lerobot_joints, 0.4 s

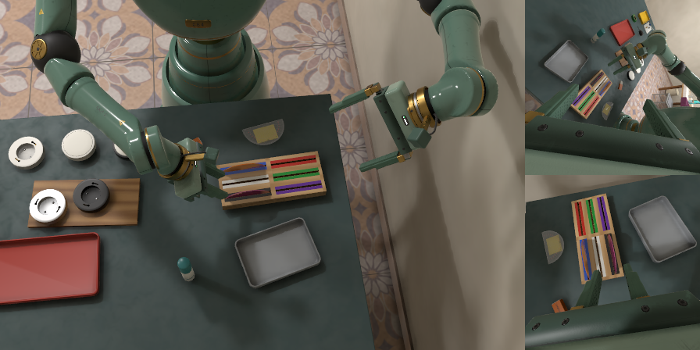R joints 68 7 -65 63 -123 83 -80, 544 66 95, -5 56 -83, 98 17 5, 38. L joints 69 57 -42 76 -96 109 -57, 534 312 291, 8 -79 -61, -67 -50 56, 110. Torso joints 327. Camera 1023 151 1191, -42 0 -91, -2 100 1
{"right_j1.pos": 68.5, "right_j2.pos": 6.8, "right_j3.pos": -65.3, "right_j4.pos": 63.1, "right_j5.pos": -123.2, "right_j6.pos": 83.4, "right_j7.pos": -79.6, "right_grip.pos": 35, "left_j1.pos": 69.1, "left_j2.pos": 57.3, "left_j3.pos": -42.1, "left_j4.pos": 76.2, "left_j5.pos": -96.3, "left_j6.pos": 109.5, "left_j7.pos": -57.2, "left_grip.pos": 100, "t1.pos": 326.9}

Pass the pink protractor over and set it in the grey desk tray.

{"right_j1.pos": 66.5, "right_j2.pos": 1.9, "right_j3.pos": -66.2, "right_j4.pos": 55.7, "right_j5.pos": -123.0, "right_j6.pos": 79.4, "right_j7.pos": -82.1, "right_grip.pos": 35, "left_j1.pos": 69.0, "left_j2.pos": 57.3, "left_j3.pos": -42.0, "left_j4.pos": 76.3, "left_j5.pos": -96.3, "left_j6.pos": 109.4, "left_j7.pos": -57.2, "left_grip.pos": 100, "t1.pos": 326.9}
